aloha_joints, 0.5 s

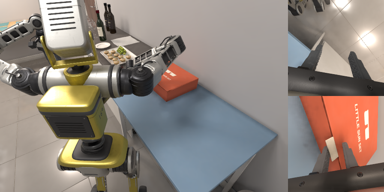R joints 100 33 -125 112 -125 93 51, 464 -255 94, 40 -58 -71, 40 -59 71, 29. L joints 121 69 -88 126 119 -108 41, 300 261 310, 0 0 -100, 36 93 0, 60. Torso joints 402. Base. Camera -445 -271 687, 77 7 -63, 5 -100 -4
[2.114, 1.204, -1.535, 2.201, 2.068, -1.880, 0.713, 0.55, 1.739, 0.579, -2.179, 1.955, -2.179, 1.628, 0.888, 0.27, 0.402, 0.000, 0.000, 0.000]

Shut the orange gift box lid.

[2.114, 1.204, -1.535, 2.201, 2.068, -1.880, 0.713, 0.55, 1.723, 0.574, -2.184, 1.945, -2.191, 1.621, 0.895, 0.27, 0.402, 0.000, 0.000, 0.000]
